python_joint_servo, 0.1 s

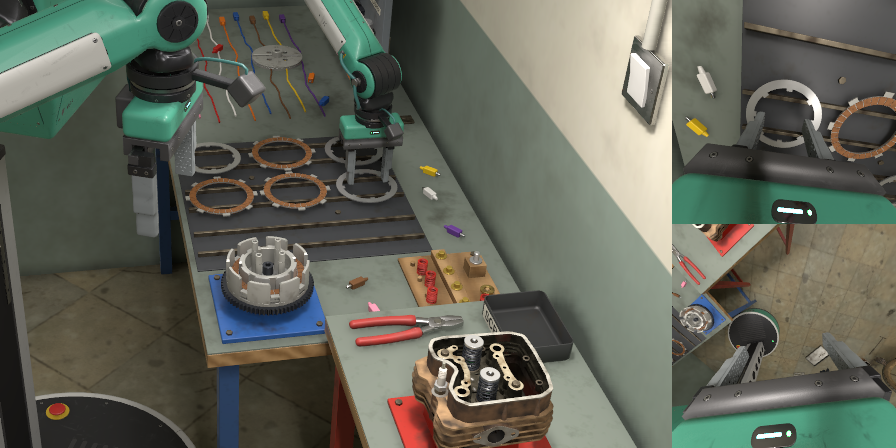R joints 156 82 -132 124 -70 105 -139, 394 -423 503, 0 0 -100, 0 -100 0, 110. L joints 62 65 -101 96 -109 56 -27, 487 428 32, 0 0 -100, -91 -41 0, 56. Torso joints 769. Base. Camera 728 -1354 1138, -14 82 -56, 98 20 5
right.servo_j([2.724, 1.424, -2.299, 2.156, -1.216, 1.837, -2.420])
right.gripper.move(0.110)
left.servo_j([1.076, 1.129, -1.754, 1.682, -1.898, 0.976, -0.480])
left.gripper.move(0.056)
torso.move(0.769)
base.move(0.000, 0.000, 0.000)

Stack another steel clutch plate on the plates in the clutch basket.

left.servo_j([1.061, 1.117, -1.756, 1.663, -1.903, 0.961, -0.481])
